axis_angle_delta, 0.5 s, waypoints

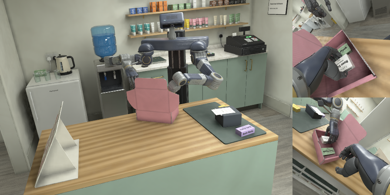R 460 -161 1033, 16 14 -98, 72 66 21, 35, tips 15 22 124, 21 72 125, 4 72 126, -12 72 122, -27 74 109. L 542 50 923, 2 0 -100, 6 100 0, 47, tips 15 -17 124, 21 -79 125, 4 -79 125, -13 -78 121, -27 -75 109. Base. Camera 1919 463 1555, -87 -34 -35, -33 94 -8

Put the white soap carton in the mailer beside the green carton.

right position: 0.0 0.0 0.0; thumb: 0.0 0.0 0.0; index: 0.0 0.0 0.1; little: 0.0 0.1 -0.1
left position: 0.0 0.0 -3.6; rotation: -0.51 -0.83 0.23 0.2; gripper: 4.6; thumb: 0.0 0.1 0.0; index: 0.0 -0.1 0.0; middle: 0.0 -0.1 0.0; ring: 0.0 -0.1 0.0; little: 0.0 -0.1 0.0
base: 0.0 0.0 0.0
